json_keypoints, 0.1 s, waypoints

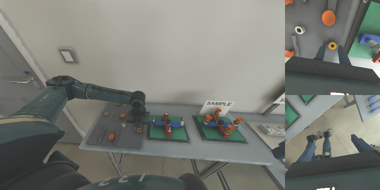R 331 -280 258, 0 0 -100, 0 -100 0, 110. L 378 182 37, 0 0 -100, 31 -95 0, 36. Base. Camera 108 36 505, 72 33 -61, 42 -91 0
{"right": {"points": [330.7, -279.6, 377.9, 330.9, -214.5, 257.9, 330.7, -344.5, 257.9]}, "left": {"points": [377.8, 181.7, 156.9, 386.4, 155.4, 36.9, 369.3, 208.5, 37.0]}, "base": [0.0, 0.0, 0.000]}

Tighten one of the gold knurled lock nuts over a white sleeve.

{"right": {"points": [330.5, -279.1, 378.1, 330.7, -214.1, 258.1, 330.5, -344.1, 258.1]}, "left": {"points": [377.4, 181.8, 144.0, 385.8, 155.2, 24.0, 369.1, 208.4, 24.0]}, "base": [0.1, 0.1, 0.000]}
